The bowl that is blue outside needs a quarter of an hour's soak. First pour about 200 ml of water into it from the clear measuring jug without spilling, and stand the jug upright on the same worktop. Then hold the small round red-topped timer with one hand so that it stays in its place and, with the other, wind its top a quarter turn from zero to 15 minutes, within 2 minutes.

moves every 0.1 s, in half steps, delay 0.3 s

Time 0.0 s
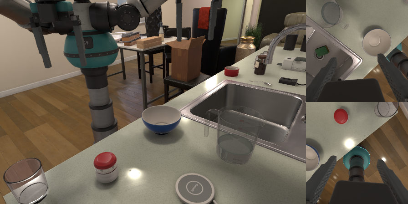C527 R441536374501600499400500495080e379485398 L529527396500600500400500495080e535475463

hold
R500504500 L500504500
R500516500e500516500 L500516500e500516500
R500534500e500534500 L500532500e500534500
R500546500e500544500 L500546500e500544500
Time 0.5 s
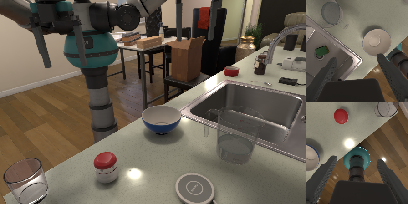C527 R441536374501600499400501495080e379485398 L529528396500600500400500495080e535475463

R500554500e498548499 L500554500e502548501
R500550500e498548499 L500550500e502546501
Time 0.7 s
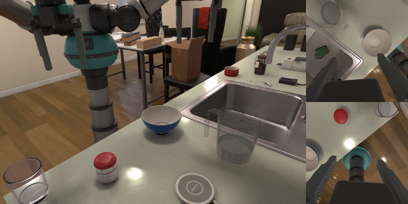C527 R441539374501600499400501495080e379486398 L529530396500600500400500495080e535476463

R500544500e498544499 L500544500e502544501
R500538500e500540500 L500538500e500540500
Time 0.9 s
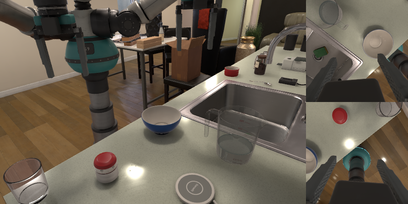C527 R441544374500600500400500495080e379491398 L529536396500600500400500495080e535481463

R500538500e500540500 L500538500e500540500
R500540500e500540500 L500538500e500540500
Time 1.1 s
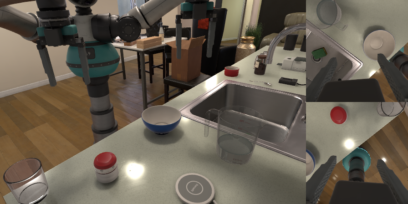C527 R441550374500600500400500495080e378497398 L529541396500600500400500495080e536486463

R500538500e500538500 L500538500e500538500
R500528500e501532503 L500530500e497534501
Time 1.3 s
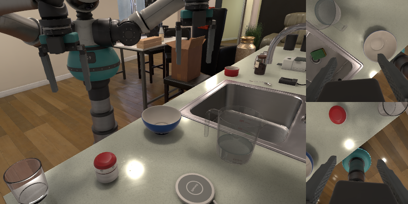C527 R441555374501600500400500495080e378503398 L529546396500600500400500495080e536493463

R500512500e501520503 Le496520500
hold
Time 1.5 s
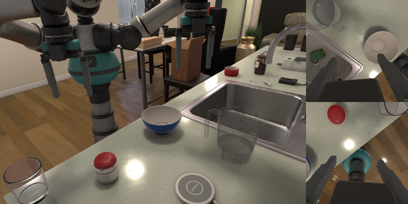C527 R441559374500600500400500495080e378508398 L529551396500600500400500495080e536497463

hold
hold
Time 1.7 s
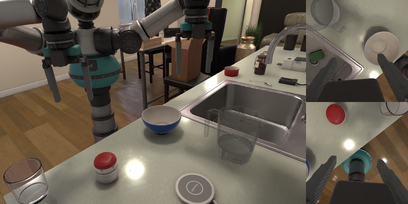C527 R441561374500600499400500495080e378509398 L529553396500600500400500495080e535499463

hold
L484504506493496497494
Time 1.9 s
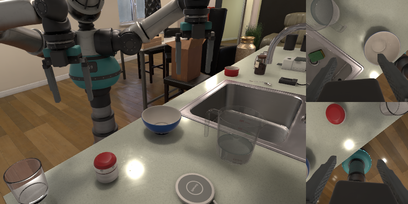C527 R441561374501600499400501495080e379510398 L529552396500600500400500495080e535500463

L468504515483494493483
L459502520476490490500
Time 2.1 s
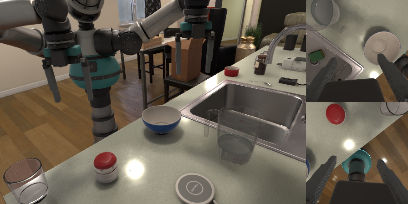C527 R441561374501600499400500495080e379510398 L529552396500600500400500495080e535500463

L458504517472488488486
L472510505471488488500
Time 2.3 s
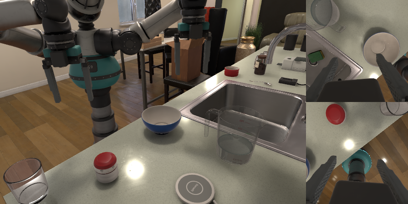C527 R441561374500600500400500495080e379510398 L526553397501600496400501493071e536500465

L491514492471488488488
L508518477470486489500
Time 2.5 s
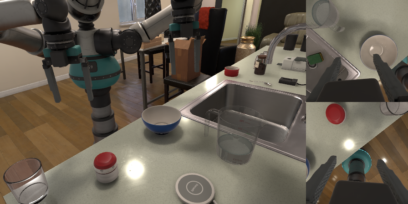C527 R441561374500600500400500495080e379510398 L520553399507598483401505488054e538504473

L521522466469488491493
L537528455467490490500
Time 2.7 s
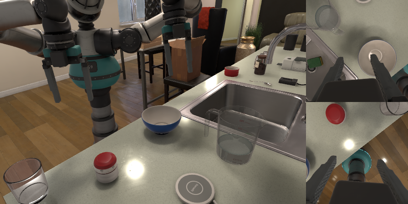C527 R441561374500600500400500495080e379510398 L519554399511596475402508484048e539505475

L550530443467490490500
L560530434471490492500
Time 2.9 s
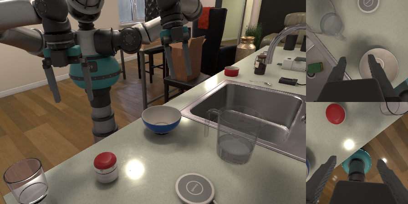C527 R441561374500600500400500495080e379510398 L520556396517592464403509478038e540509477

L567532433475490494500
L559528443479492493500
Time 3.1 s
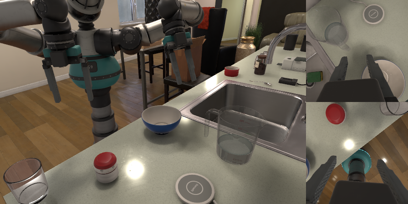C527 R441561374501600500400500495080e379510398 L524559391521586454404509473036e542514478

L547520457484496496500
L525510476491498496500
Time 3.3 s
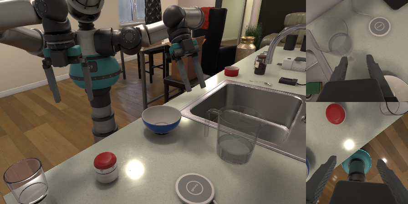C527 R441561374501600499400501495080e379510398 L531562383525580446405508469036e543518478

L510502491
L502500501500500500500
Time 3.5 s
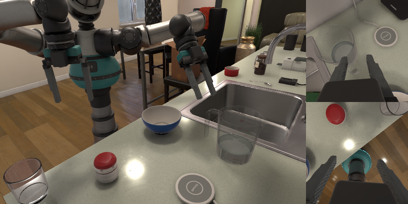C527 R441561374501600499400500495080e379510398 L536565377527576441406508466036e544521476

hold
hold
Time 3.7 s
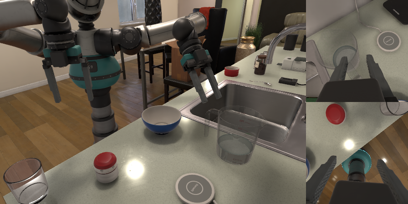C527 R441561374501600499400500495080e379510398 L539566375529574439406508465036e544522476

L505514487
L511528474
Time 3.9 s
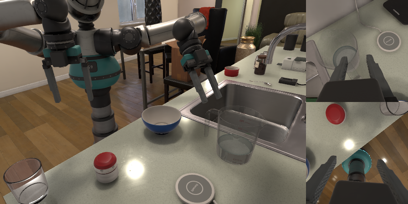C527 R441561374500600499400500495080e379510398 L539566375528574439406507466036e544522476

L517540466
L517542464
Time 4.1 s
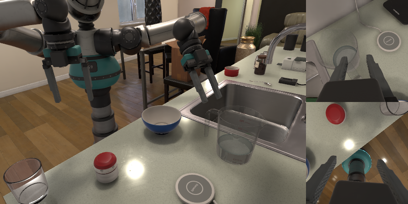C527 R441561374500600499400500495080e379510398 L539566375528574439406507466036e544522476

L517544464
L517542464
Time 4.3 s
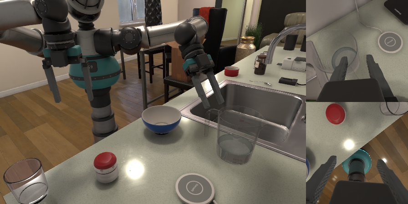C527 R441561374500600499400500495080e379510398 L540570372528574439406507465036e545526473

L516538468
L511532474
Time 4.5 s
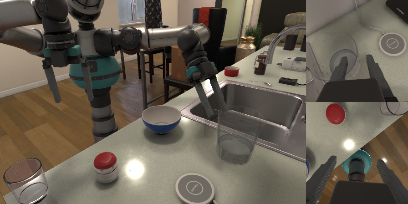C527 R441561374501600499400500495080e379510398 L542575368528574439406507465036e546532470

L509524480
L509518484
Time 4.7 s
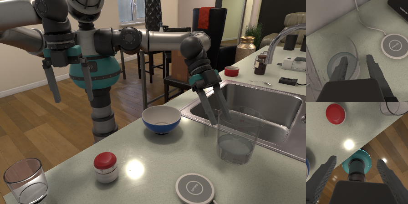C527 R441561374500600499400500495080e379510398 L544580363528574439406507465036e546543464

L507512490
L502504496
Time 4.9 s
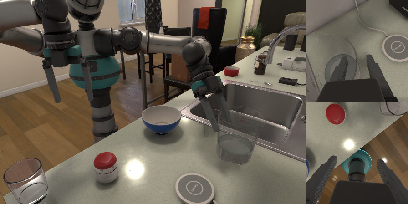C527 R441561374501600499400500495080e379510398 L545583361528574440406507465036e545545463

hold
L499500502500500500464
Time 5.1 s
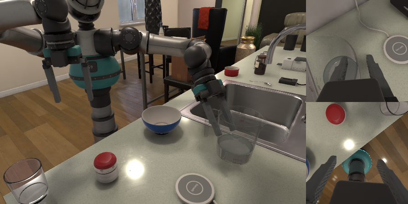C527 R441561374500600499400500495080e379510398 L546585360528574440407507465036e545548462

L500500500
hold
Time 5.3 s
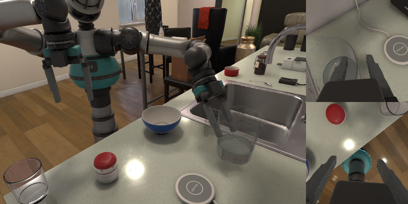C527 R441561374500600499400500495080e379510398 L546585359528574439407507465036e545548461

hold
hold
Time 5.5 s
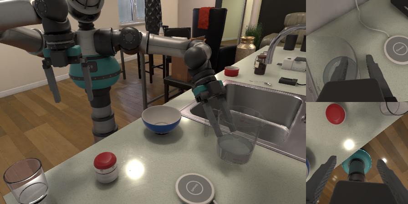C527 R441561374500600499400500495080e379510398 L546585360528574439407507465026e545548461

hold
hold
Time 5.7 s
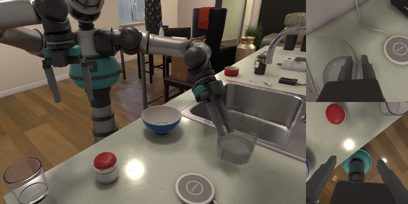C527 R441561374500600499400500495080e379510398 L546585359529574439407507465013e545548461

hold
hold
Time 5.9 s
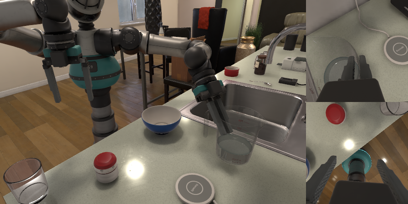C527 R441561374500600499400500495080e379510398 L546585359528574439407507465009e545548461

hold
hold
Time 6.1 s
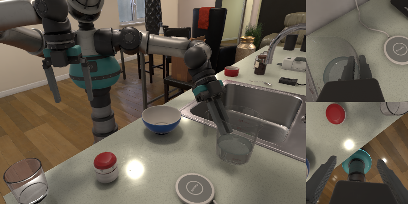C527 R441561374500600499400500495080e379510398 L546585359528574439407507465009e545548461

hold
L498484506
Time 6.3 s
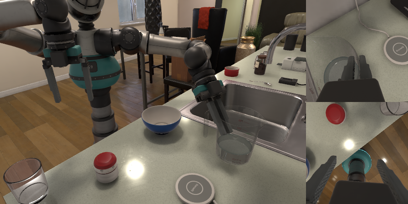C527 R441561374500600499400500495080e379510398 L546585359528574439407507465009e545548461

L495468511
L496452514
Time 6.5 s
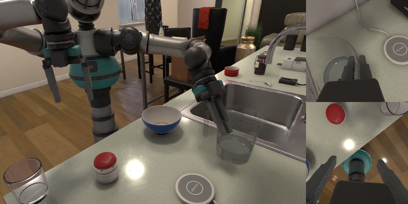C527 R441561374500600499400500495080e379510398 L546585359528574439407507465009e545548461

L495452513
L497468507
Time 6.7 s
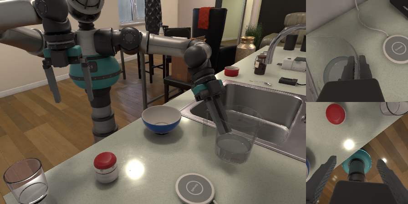C527 R441561374500600500400500495080e379510398 L545583360528575440406506465009e545548462

hold
hold
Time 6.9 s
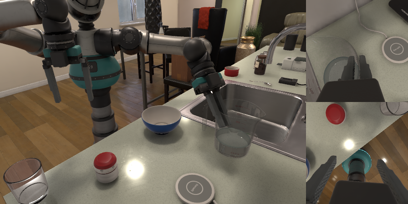C527 R441561374500600500400500495080e379510398 L545578362528575440406507465009e545545463

L499498502
hold
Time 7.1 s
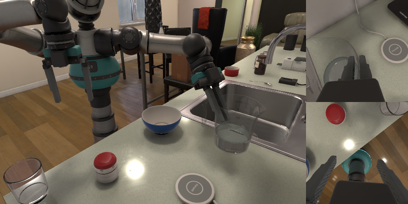C527 R441561374500600500400500495080e379510398 L545576362528575439406507465009e545544463

L501492509501508498500
L500486515503518499500
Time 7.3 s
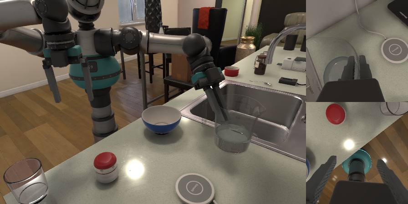C527 R441561374500600500400500495080e379510398 L545576362528574439406507465009e545544463

L500480526504526500500
L499478532506530501500
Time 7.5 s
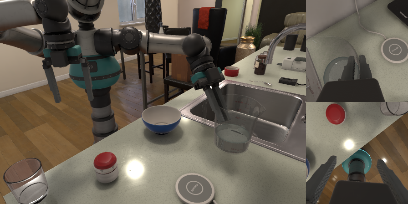C527 R441561374500600500400500495080e379510398 L544576362527574439406506466009e545544463

L500476535506532501500
L497476538506534502500
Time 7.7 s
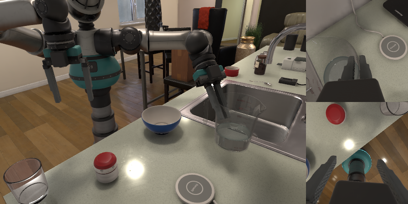C527 R441561374500600500400500495080e379510398 L544575364522575437404506474009e546538467

L491482546507534503500
L484488554512532503500
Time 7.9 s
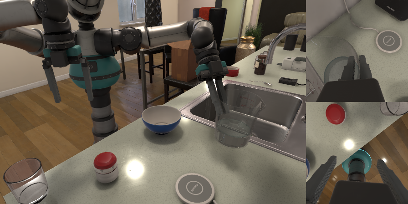C527 R441561374500600500400500495080e379510398 L545573368513577437401506486009e545527472

L478492558514532504500
L475492559514534504500
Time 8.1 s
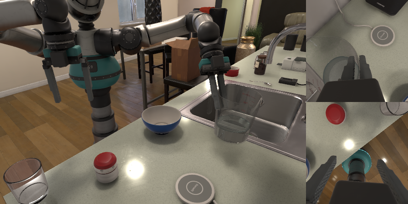C527 R441561374500600500400500495080e379510398 L544570372503578437400504499009e544521476

L474494561514534502500
L472498562516532503500
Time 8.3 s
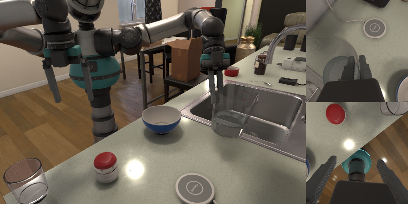C527 R441561374500600500400500495080e379510398 L542570378495581441401501511009e543518480

L468502565519530502500
L467502567520530500500
